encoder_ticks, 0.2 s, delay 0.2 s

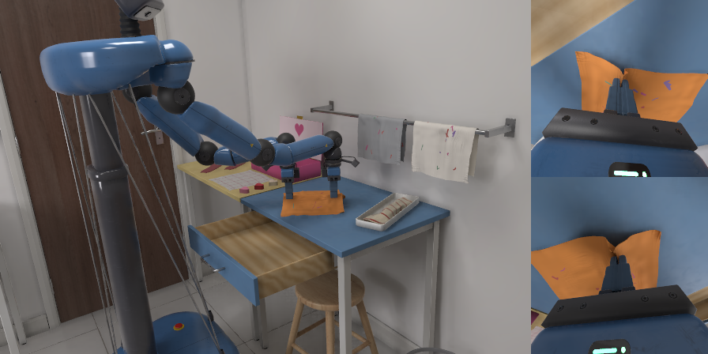R joints 1 45 50 1 -94 -145, 683 -222 845, 1 1 -100, -59 -81 -2, 2. L joints -36 37 65 -1 -101 -1, 540 -115 847, 2 1 -100, 60 80 2, 2. Torso joints 646. Base. Camera -377 -1503 1431, 48 83 -29, 85 -52 -7
2058,2557,2619,2057,974,402,2,1636,2465,2790,2035,894,2040,2,646,0,0,2048

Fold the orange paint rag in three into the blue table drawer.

2070,2490,2838,2118,889,545,3,1650,2450,2913,1948,812,1862,3,646,0,0,2048
